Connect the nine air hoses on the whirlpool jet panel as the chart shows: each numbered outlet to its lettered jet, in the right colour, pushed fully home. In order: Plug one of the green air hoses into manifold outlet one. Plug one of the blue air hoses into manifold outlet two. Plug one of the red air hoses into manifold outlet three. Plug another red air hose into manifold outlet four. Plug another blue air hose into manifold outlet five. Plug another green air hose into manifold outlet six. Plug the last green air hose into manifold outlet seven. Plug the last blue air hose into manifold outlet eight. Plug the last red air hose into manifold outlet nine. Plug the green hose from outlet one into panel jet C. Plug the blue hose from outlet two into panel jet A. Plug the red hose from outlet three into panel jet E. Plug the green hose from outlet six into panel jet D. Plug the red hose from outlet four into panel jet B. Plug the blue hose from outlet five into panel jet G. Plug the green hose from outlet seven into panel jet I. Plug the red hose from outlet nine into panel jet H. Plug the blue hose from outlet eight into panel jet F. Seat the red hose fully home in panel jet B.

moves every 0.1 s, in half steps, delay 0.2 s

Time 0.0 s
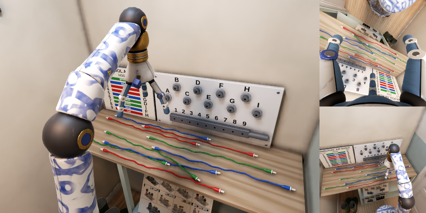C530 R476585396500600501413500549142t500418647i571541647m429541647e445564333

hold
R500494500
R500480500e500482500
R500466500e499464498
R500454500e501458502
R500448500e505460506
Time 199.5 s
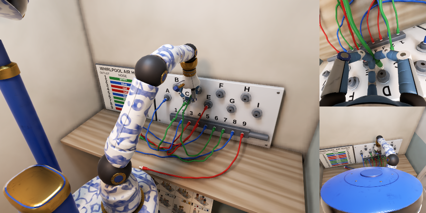C530 R525628478507599515479487597003t500492632i513505633m493501633e485557396

R514500519503516498500
R511500519504516499500
R505498511503510500500
R502498503
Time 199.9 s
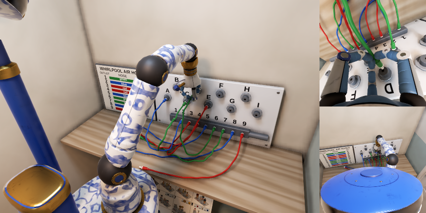C530 R527628480509598516485486598003t500492632i513505633m493501633e486558398

hold
hold
hold
hold
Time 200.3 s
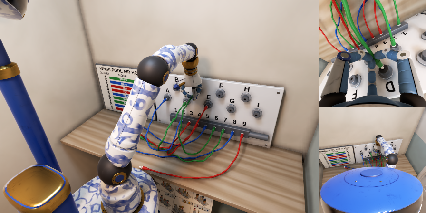C530 R528628482510598517491484598003t500492632i513505633m493501633e486559399

R502498506499500498500
R503498510499502498500
R504500512
R505500511
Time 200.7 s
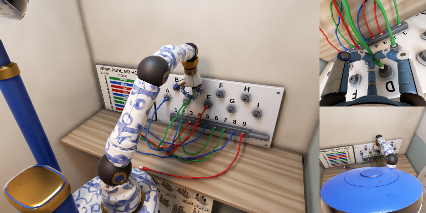C530 R528627483510598517491484598003t500492632i513505633m493501633e486559399

R506500508i489496494m509498494
Rt500506496i488495493m510498493
Rt500508495i486495492m511497492
Rt500509494i485494490m513496490
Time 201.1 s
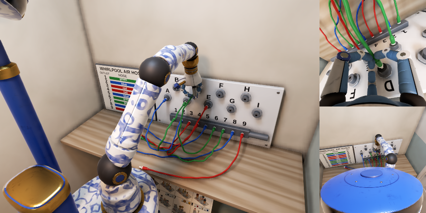C530 R529627484511598516492485598004t500491632i513505633m493501633e487561401

Rt500510493i483493489m514496489
R504500505t500512491i480491485m517494485
R508500514t500517486i474488477m523490476
R510500525t500518485i473487476m524490475
R513502528
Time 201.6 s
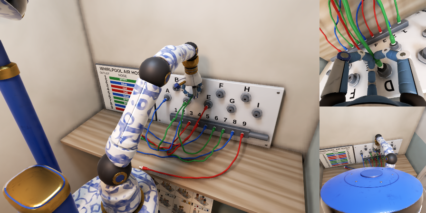C530 R529627485511598516492485598003t500492632i513504633m493500633e488561401

R514500529i473488476
R512502531
R511502529
Rm524492475
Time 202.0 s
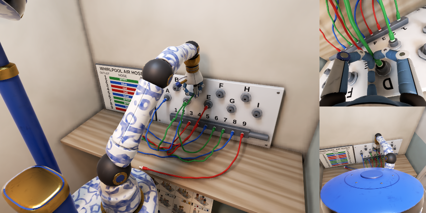C530 R531627488510598516492485599003t500491632i513503632m493499632e490564405

hold
R503502508
R495502494
R495502494
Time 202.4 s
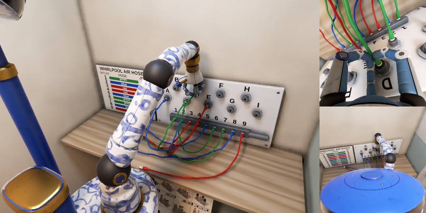C530 R531627488511598516492485599004t500489632i513501632m494496631e490564406

hold
hold
Rm522491476
Rt500512490i480493484m515495484
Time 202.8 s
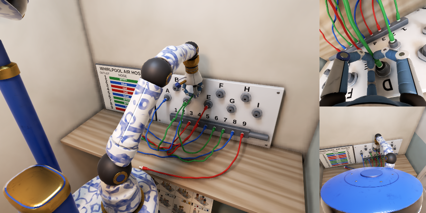C530 R530627487511598516492485598003t500491632i512503632m494498632e489562404

Rt500499497i494501494m500503495
Rt500490500i504507499m489510500
Rt500488502i506508501m487511502
Rt500487503i505509502m487512504
Rt500495501i504504501m491510503
Rt500499500i501501500m498504501
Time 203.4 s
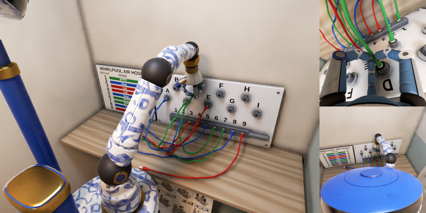C530 R530628487511598516492485598011t500486631i515506631m489502629e489562404

Rt500502500i500499500m501500500
Rm503498500
Rt500501500
hold
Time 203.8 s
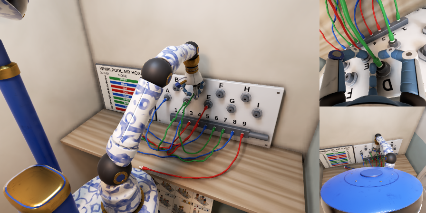C530 R530628487511598516492485598028t500478633i519511633m480512633e489562404

hold
R492488496m501499499
R478476494500498500500
R449474505499490498500
R423482519499484498500e477486499
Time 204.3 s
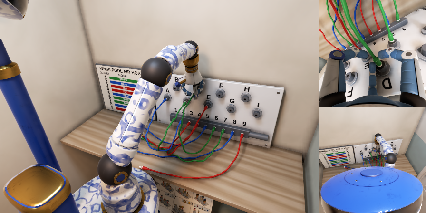C530 R529626487511598516492485598027t500479633i519511633m481510633e488562403

R403498536497480500500e480494510
R397516548497478500500
R392528556497476500500
R395534559499476498500
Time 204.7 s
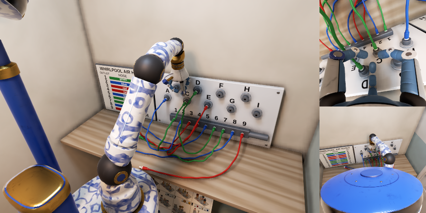C530 R511624492510598516479486597026t500479633i519511633m482510632e483559403

R396536561500478500500
R398538560500478500500
R399542561499476498500
R400544560499476498500
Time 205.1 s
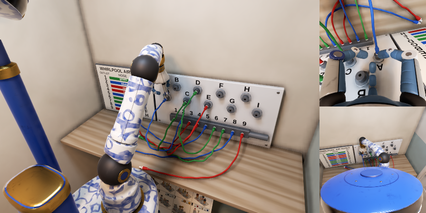C530 R487631506508598516462488592026t500479633i519511633m482510632e479562413

R400548560500478500500
R404552558502478499500
R405558560502476499500e470554564
R408564557502476499500
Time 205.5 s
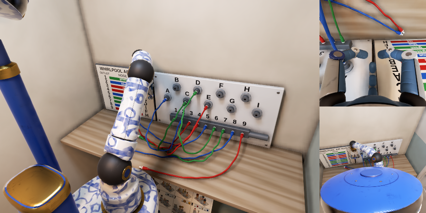C530 R465642519506599516446490584026t500479633i519511633m482510632e473570427

R417574553502478499500
R427582546502478499500
R446586534502476499500
R467582522502478499500
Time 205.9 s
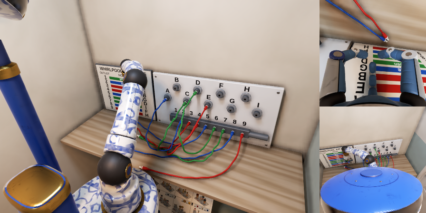C530 R445657531504599516432491573026t500479633i519511633m482510632e465583442

R485562511502482499500
R495540504502484499500
R501518502
R503504500501498502500
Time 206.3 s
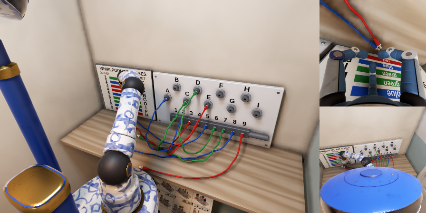C530 R438673536503599517422492562026t500479633i519511633m482510632e460594449

hold
hold
R500512493
R499528488
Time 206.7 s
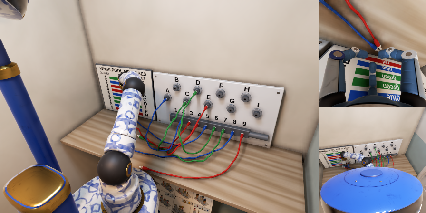C530 R438675536502598517420491560026t500479633i519511633m482510632e461595449

R499546486500498500500
R501558487
R501558492500498500500
R501550494e509522509
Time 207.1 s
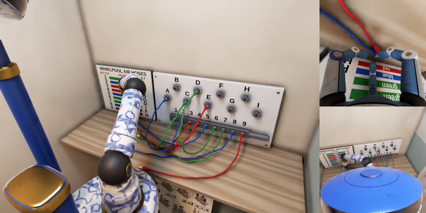C530 R438683533502598517420491559026t500479633i519511633m482510632e462595449

R499536496
R499522498
R493514498
R488510494
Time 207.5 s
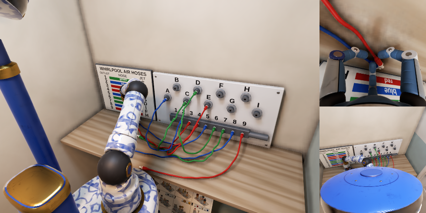C530 R438692532502598517419491558026t500479633i519511633m482510632e463600451

R487508492
R488506494m500501501
R492504496
Rt500499500
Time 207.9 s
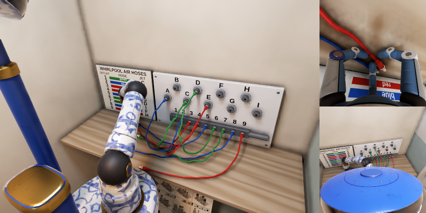C530 R436695531502598518419491558025t500480633i518510632m482510632e462600451

hold
Rt500502501i498499501m503498500
Rt500504501i496498501m505497500
hold
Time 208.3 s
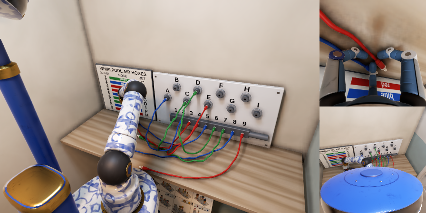C530 R435695531502598517419491558025t500479632i517510632m482511633e462600451

Rt500504500i496498500m505497499
Rt500504500i496498500m505497499
Ri496498500
Rt500504500i496497500m504497500
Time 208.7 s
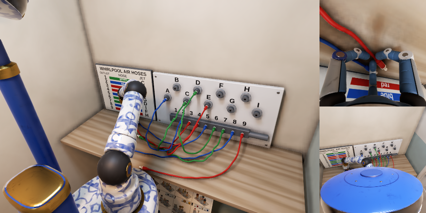C530 R435695531502598517419491558014t500484632i513508632m488508633e462600451

Rt500504500i496497500m504497500
Rt500505500i496497500m505497500
Rt500505499i500499499m505497499
R501504502t500501499m506497499
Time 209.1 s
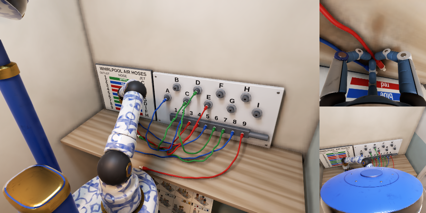C530 R435694531502598517419491558009t500487633i512507633m490505634e462600451

Rt500505497i493496496m507497495
Rt500508494i488493492m511495491
Rt500511492i483491488m514493487
hold
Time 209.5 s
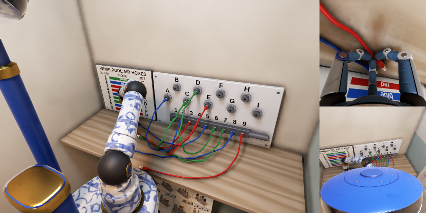C530 R435695531502598518419491558006t500489633i512507633m493503633e462600451

Rt500509494i484492489
Rm514494489
hold
hold
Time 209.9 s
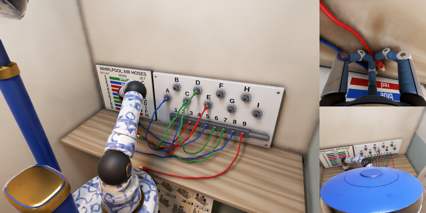C530 R435695531502598518419491558003t500492631i512506632m492502632e462600451

R503486500i484492489m515494488
R504466499
R508438494500506500500i483492488m515494488
R513416488498514501500t500506496i487494492m511496492
R525408480498520501500t500505497i489495493m510497493
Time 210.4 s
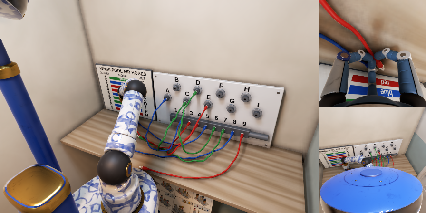C530 R435691531502598518419491558003t500492631i512506633m493502632e462598450

R534408472500522503500t500506496i487494492m511496492
R545414463500524503500t500507495i486493490m513495490
R554418458498524501500t500508494i484492489m514495489
R559424455498524501500t500509493i483492488m515494488e530446446
